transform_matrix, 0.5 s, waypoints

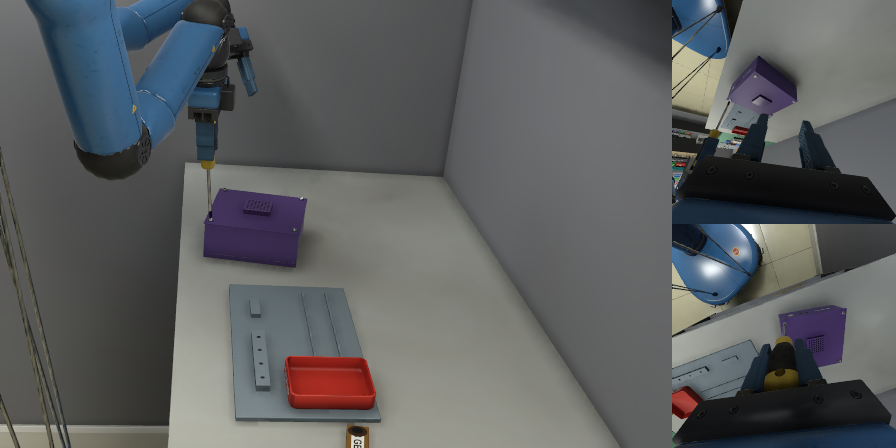R 424 106 218, 11 9 -99, 52 85 13, 31. L 588 329 247, 11 -59 -80, 99 7 9, 44. Base. Camera -185 -1236 735, 51 76 -40, 85 -51 11
right matrix: -0.850 0.516 0.106 0.424 0.525 0.846 0.090 0.106 -0.043 0.132 -0.990 0.218; gripper: 0.031
left matrix: -0.003 0.994 0.114 0.588 0.807 0.070 -0.586 0.329 -0.590 0.090 -0.802 0.247; gripper: 0.044
base: 0.000 0.000 0.000

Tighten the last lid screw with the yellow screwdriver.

right matrix: -0.368 0.924 0.101 0.428 0.929 0.360 0.087 0.109 0.044 0.126 -0.991 0.212; gripper: 0.000
left matrix: -0.003 0.994 0.114 0.587 0.807 0.070 -0.586 0.328 -0.591 0.090 -0.802 0.247
